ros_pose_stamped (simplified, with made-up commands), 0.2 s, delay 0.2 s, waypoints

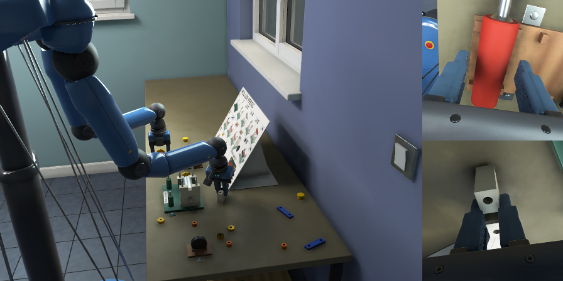R 554 -103 37, 19 18 -97, -70 72 0, 19. L 448 277 43, 0 1 -100, 95 -32 0, 57. Base. Camera -76 -1279 868, 41 81 -42, 89 -46 -3
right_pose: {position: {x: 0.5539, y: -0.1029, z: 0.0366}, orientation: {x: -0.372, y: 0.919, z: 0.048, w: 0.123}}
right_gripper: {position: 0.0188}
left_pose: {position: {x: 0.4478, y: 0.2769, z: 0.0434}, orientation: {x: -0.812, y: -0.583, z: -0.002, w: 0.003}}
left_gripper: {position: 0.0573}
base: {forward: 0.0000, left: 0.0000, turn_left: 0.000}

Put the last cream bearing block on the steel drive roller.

right_pose: {position: {x: 0.5403, y: -0.0794, z: 0.0847}, orientation: {x: -0.291, y: 0.949, z: 0.038, w: 0.116}}
right_gripper: {position: 0.0088}
left_pose: {position: {x: 0.4476, y: 0.2769, z: 0.0435}, orientation: {x: -0.812, y: -0.583, z: -0.002, w: 0.003}}
base: {forward: 0.0000, left: 0.0001, turn_left: 0.000}
